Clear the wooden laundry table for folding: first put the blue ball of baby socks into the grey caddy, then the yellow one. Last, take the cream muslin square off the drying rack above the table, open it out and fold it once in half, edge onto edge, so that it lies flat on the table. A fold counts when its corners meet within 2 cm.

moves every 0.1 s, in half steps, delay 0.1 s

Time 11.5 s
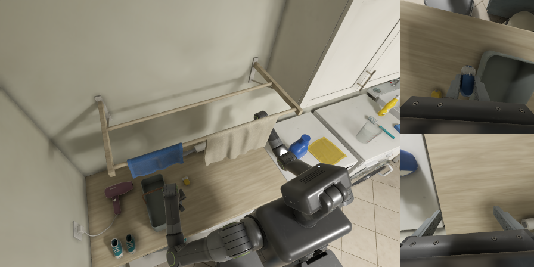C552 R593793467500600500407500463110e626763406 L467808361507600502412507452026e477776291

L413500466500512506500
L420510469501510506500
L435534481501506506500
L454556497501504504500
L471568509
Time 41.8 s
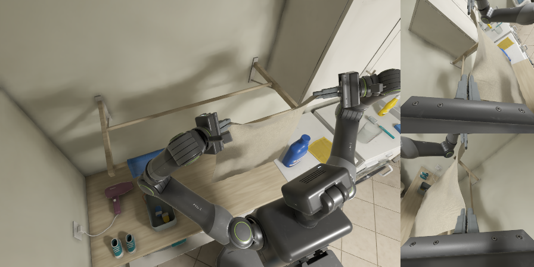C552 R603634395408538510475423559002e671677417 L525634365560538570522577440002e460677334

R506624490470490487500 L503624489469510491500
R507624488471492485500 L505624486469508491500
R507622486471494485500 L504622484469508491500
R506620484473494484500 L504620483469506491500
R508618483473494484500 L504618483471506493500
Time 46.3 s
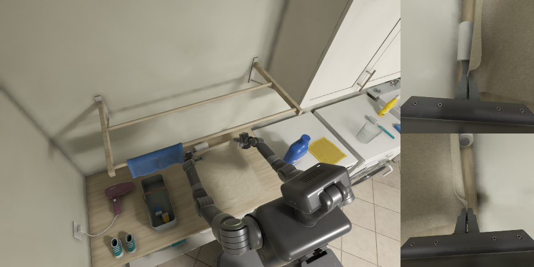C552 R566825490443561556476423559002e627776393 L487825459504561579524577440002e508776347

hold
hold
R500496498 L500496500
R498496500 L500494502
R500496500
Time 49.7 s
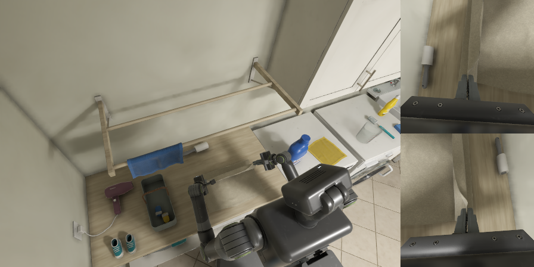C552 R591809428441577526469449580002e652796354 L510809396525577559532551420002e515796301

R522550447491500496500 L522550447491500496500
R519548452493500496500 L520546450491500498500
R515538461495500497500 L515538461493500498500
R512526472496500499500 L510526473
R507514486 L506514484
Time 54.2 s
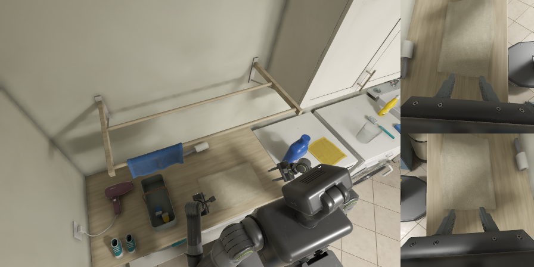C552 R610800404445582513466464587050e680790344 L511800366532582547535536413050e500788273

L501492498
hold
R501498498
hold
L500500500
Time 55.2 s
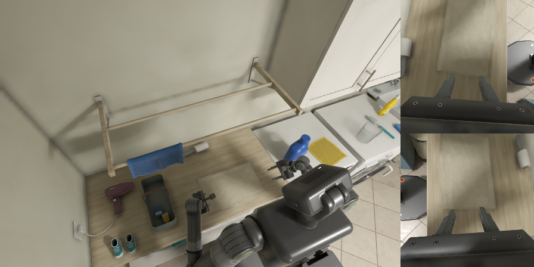C552 R610799405446584512466466587050e678791348 L511800366531584545535534413050e499789277

hold
hold
hold
hold
hold
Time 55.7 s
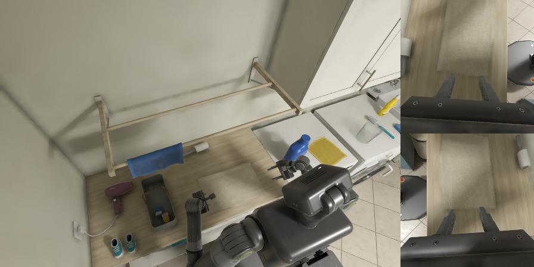C552 R610800405446584512466466587050e678791348 L511800366531584545535534413050e499789277

hold
hold
hold
hold
hold
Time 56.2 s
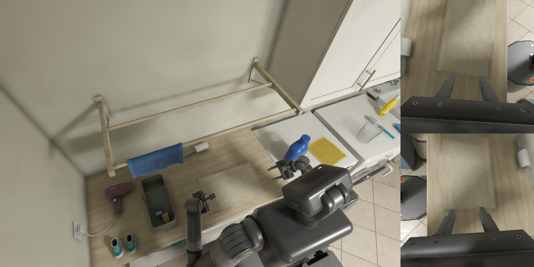C552 R610799405446584512466466587050e678791348 L511800366531584545535534413050e499789277

done
